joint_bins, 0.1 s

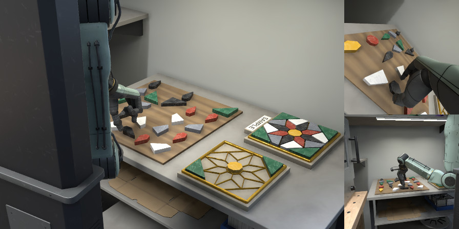R joints -38 -7 124 -32 -93 33, 443 155 51, -2 -18 -98, 99 -12 1, 32, tips 20 21 149, 19 91 150, 8 52 89, -14 48 80. Torso joints 735. Base. Camera -711 -634 821, 78 41 -47, 47 -88 1

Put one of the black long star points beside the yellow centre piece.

128 128 128 128 128 128 70 128 128 128 128 128 128 128 128 128 128 128 128 128 128 128 128
